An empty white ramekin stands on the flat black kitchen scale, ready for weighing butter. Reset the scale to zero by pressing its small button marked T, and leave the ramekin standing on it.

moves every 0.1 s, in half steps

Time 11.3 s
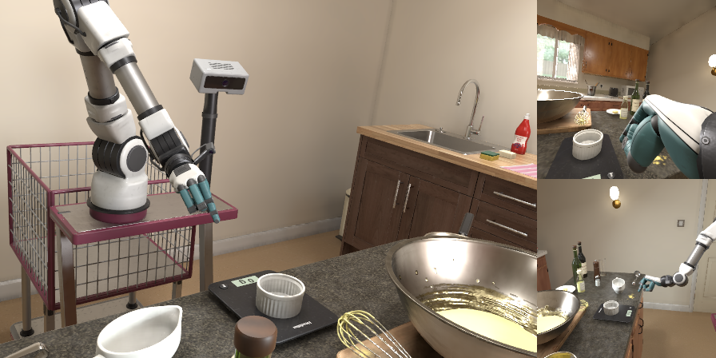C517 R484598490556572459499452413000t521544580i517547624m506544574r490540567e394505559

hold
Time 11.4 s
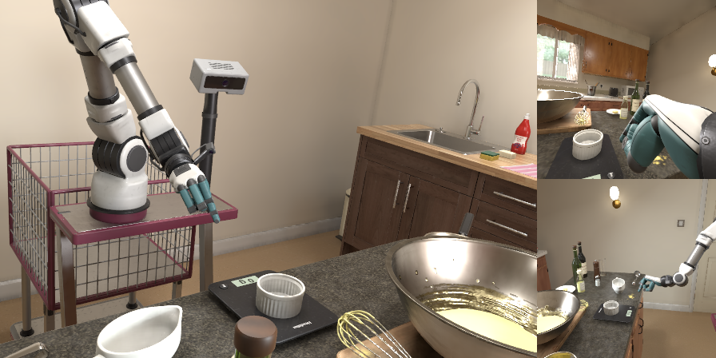C517 R484598490556572459499452413000t521544580i517547624m506544574r490540567e394505559

done
